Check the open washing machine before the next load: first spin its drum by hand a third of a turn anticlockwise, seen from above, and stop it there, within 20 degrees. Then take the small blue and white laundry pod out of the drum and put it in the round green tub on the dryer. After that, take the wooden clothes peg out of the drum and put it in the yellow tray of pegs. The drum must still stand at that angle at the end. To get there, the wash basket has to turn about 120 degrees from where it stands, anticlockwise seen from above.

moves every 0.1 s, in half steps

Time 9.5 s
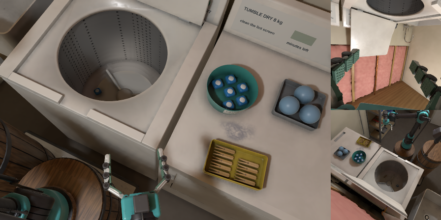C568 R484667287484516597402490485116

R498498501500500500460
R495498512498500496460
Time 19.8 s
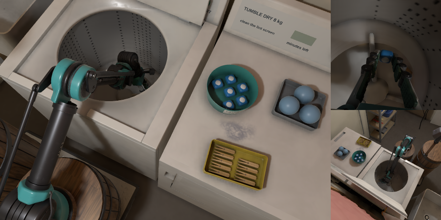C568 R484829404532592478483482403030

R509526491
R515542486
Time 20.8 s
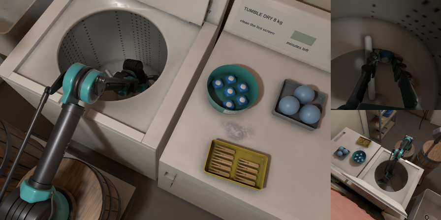C568 R488843403532592479487482402030

R501498538504468507500
R501498545503460510500
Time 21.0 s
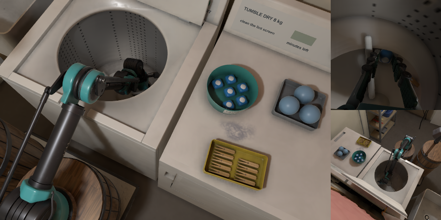C568 R489843408532594484500483401029

R500498547501456511500
R495498552500452509500
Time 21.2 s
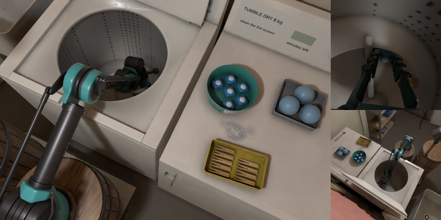C568 R489843413530595489518483403030

R491498556498448510500
R484496560498444510500
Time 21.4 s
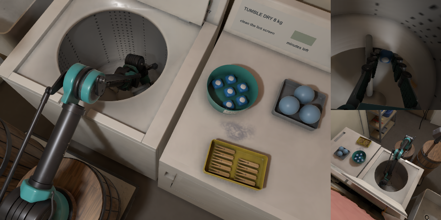C568 R488843419528596494537484409030

R477498561498442510500
R470498560497440508500
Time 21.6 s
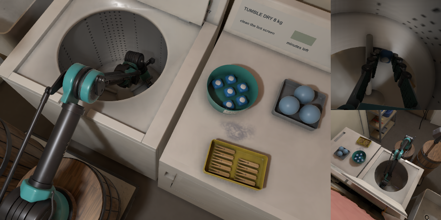C568 R485843426525597499557485419030

R466498560496438506500
R458498558498434505500
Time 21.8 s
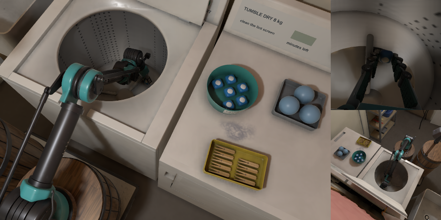C568 R481843432522597503574485435030

R451498554498434505500
R444498549501432502500
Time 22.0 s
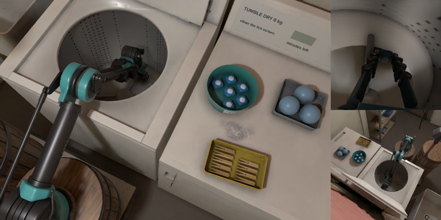C568 R476843438519598508588486455030

R441496542503432501500
R437496535504434500500
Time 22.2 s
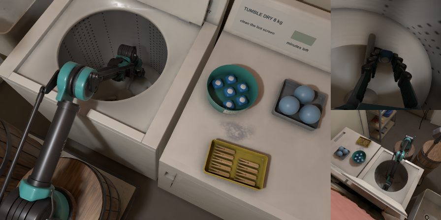C568 R470843443516598513597487479030

R435496527507434501500
R434498520507436501500
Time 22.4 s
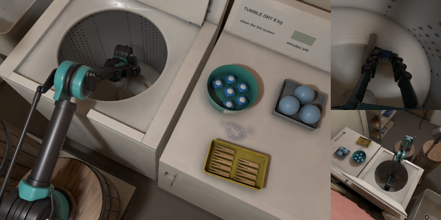C568 R463843445512597519599487502030

R435498513507438501500
R437498508506440504500
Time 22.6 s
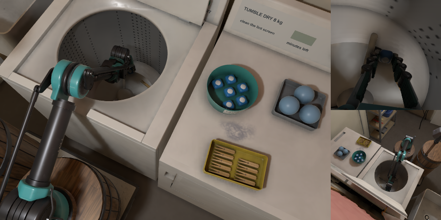C568 R456843447507597523596487524030

R441496503506444504500
R445496499507448505500
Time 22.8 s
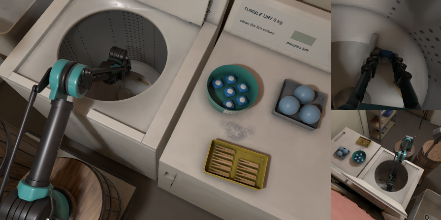C568 R450843447501596526589488543030

R450496494505452506500
R455496492505456504500
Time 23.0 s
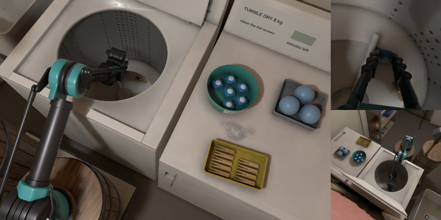C568 R444843447494596528581489558030

R461498491505462504500
R468498490505468504500
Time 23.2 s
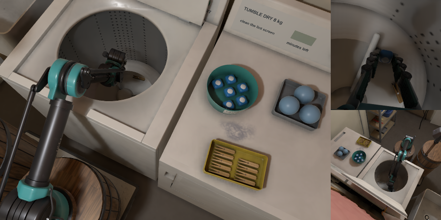C568 R441843445489595528573489568030

R475498490503476505500
R483496493502484504500
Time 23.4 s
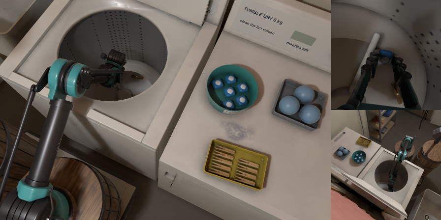C568 R438843445485595528567489573030

R491492496501490502500
R504476494501500502500
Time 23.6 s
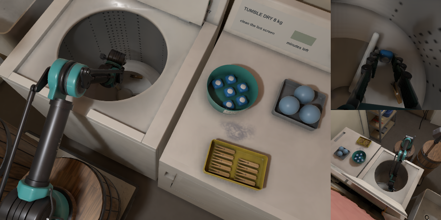C568 R437842444484595528565489575030

R516452487501508502500
R523420479500508500500
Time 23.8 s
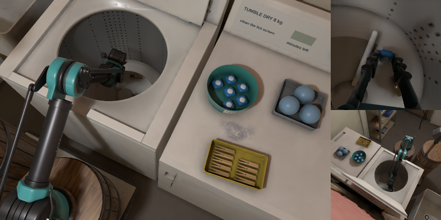C568 R440836443484594529568489573030

R522400473
R518410473
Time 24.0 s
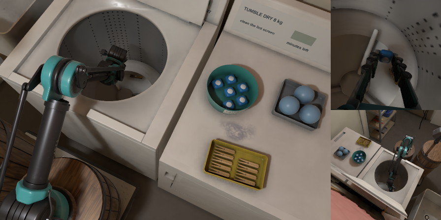C568 R442825440485595529568489572030

R510434479
R504464491
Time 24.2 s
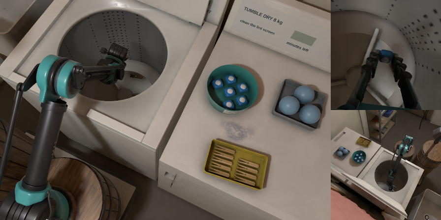C568 R443819438485595529568489572030

hold
hold
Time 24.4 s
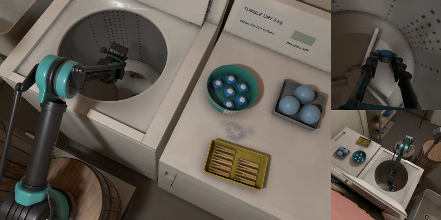C568 R443819438485595529568489572030

hold
R502478495500496496500
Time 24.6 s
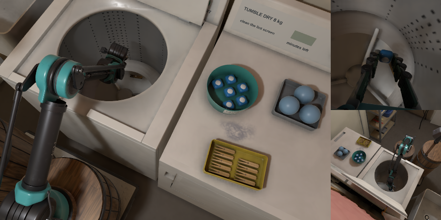C568 R443819438485595528568489572030

R504456491501492488500
R508426485501486479500
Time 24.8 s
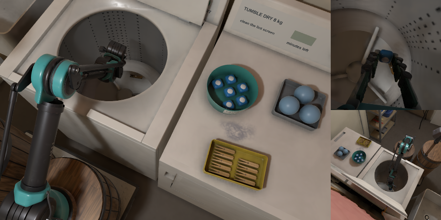C568 R444813437489595528565486575030

R513404482499480471500
R516384478497478468500
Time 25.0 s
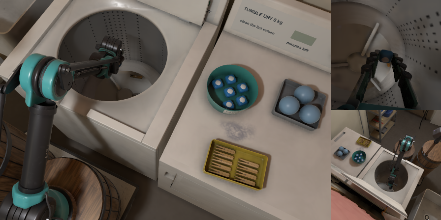C568 R446802435497596527556480580030

R518376477497478468500
R517372476495476469500
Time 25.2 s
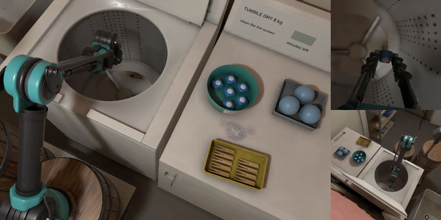C568 R448789432506597525547475585030

R518372475494476467500
R519370477492478468500
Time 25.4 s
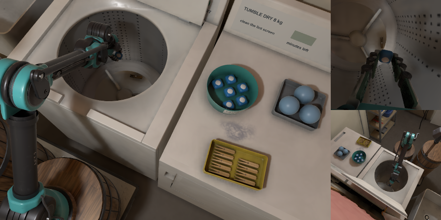C568 R450775430515596523536473589030

R518370477493480470500
R518372477493480472500
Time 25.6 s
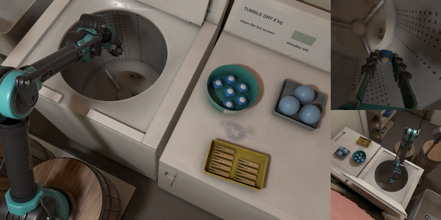C568 R451762427523595522526472592030

R520374474493480472500
R527374470491482473500
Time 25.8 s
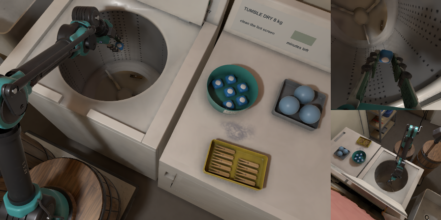C568 R454748424531593521516473595030

R535376468492484475500
R543380465493484477500
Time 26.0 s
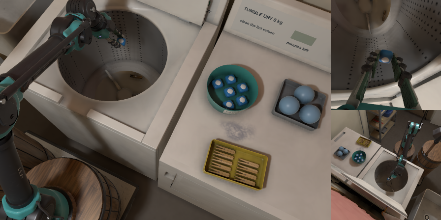C568 R458735421537591520509475597030

R551386460491484478500
R564394454491486478500
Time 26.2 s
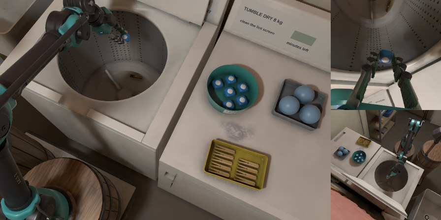C568 R464724417543588519501479598030

R575404450491488478500
R584414445490488480500
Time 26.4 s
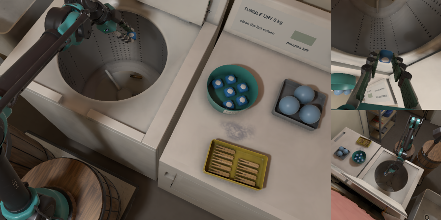C568 R472714411548586518495482598030

R592426443491490482500
R600440442492490484500
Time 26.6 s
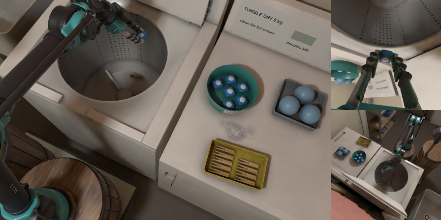C568 R482707405552583517490486599030

R606454439492492484500
R611468436492492484500
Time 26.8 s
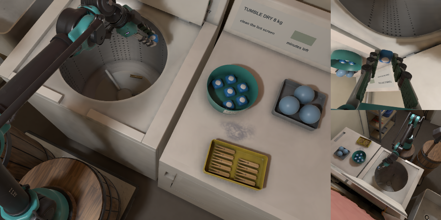C568 R494703399556581516486490599030

R614478437493494486500
R615488439494494488500
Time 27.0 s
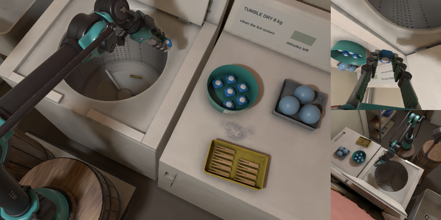C568 R506701392559579515483493598030

R615496439495494489500
R615502439495496489500
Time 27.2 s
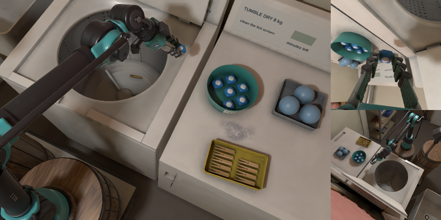C568 R518701386561577515481496598030

R615504439495498491500
R615506439496498493500
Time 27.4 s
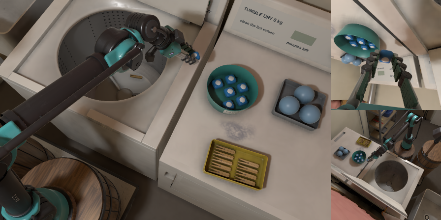C568 R530702379563576515480498598030

R617508440497498495500
R616512441497498495500
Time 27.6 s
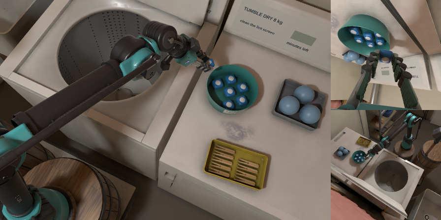C568 R543703373564575515479499598030

R611522445
R601548460
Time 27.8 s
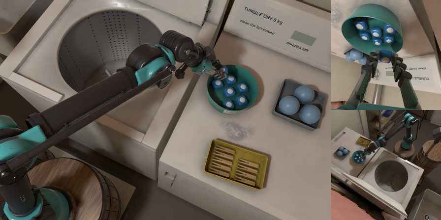C568 R554706367565575514478500598030

R586572474
R560578489
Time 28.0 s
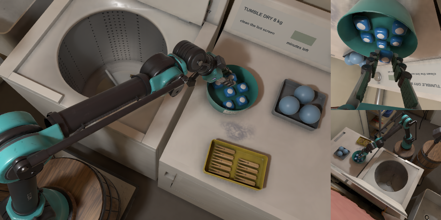C568 R563715365565575515478500598030

R538568499
R520548503
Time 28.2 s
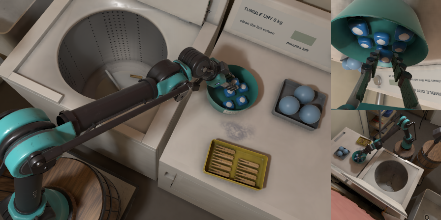C568 R567722366565575514478500598030

R510532502500500500514
R503514501
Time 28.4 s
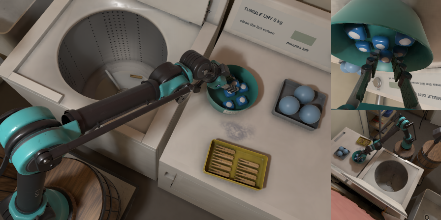C568 R567725366565574514478500598030

R500502500
hold
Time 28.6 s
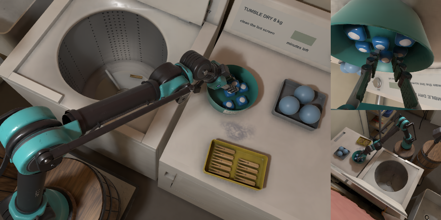C568 R568725366565574514478500598030

hold
hold
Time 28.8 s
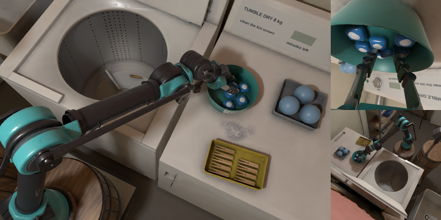C568 R568725366565575514478500598044

hold
hold
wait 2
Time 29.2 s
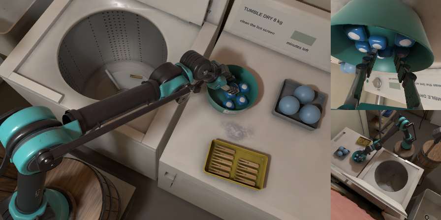C568 R568725366565575514478500598044

R492480497
R483460498
